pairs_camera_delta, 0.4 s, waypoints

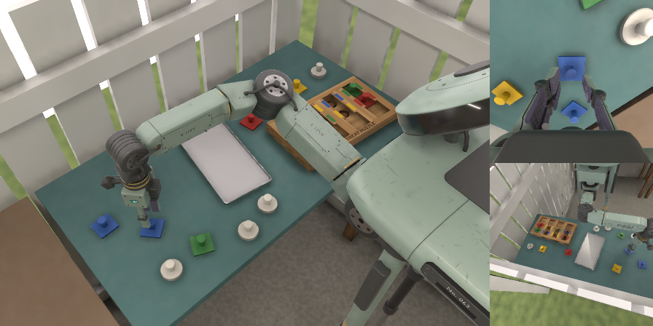R -243 128 1085, 0 62 78, -11 78 -62, 36. Base. Camera 996, 0 -63 -78

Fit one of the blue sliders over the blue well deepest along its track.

position x=+1 y=+15 z=+18 | base forward=+0 left=+0 turn_left=+0.0
